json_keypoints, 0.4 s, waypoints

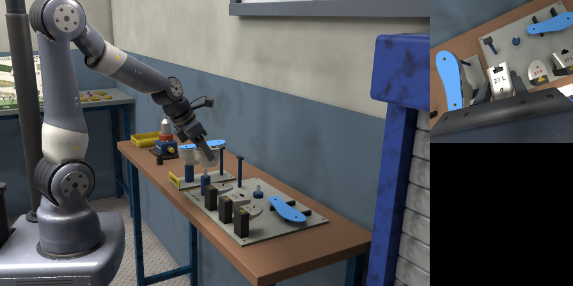R 406 221 995, 48 16 -86, 31 -95 0, 42. Base. Camera 367 -964 1389, 5 96 -29, 100 -5 0
{"arm": {"points": [347.7, 202.0, 1098.6, 396.1, 250.1, 995.2, 415.5, 191.4, 995.4]}, "base": [0.0, 0.0, 0.000]}

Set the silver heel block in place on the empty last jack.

{"arm": {"points": [348.1, 202.8, 1094.3, 398.1, 246.4, 991.0, 414.5, 196.7, 991.2]}}
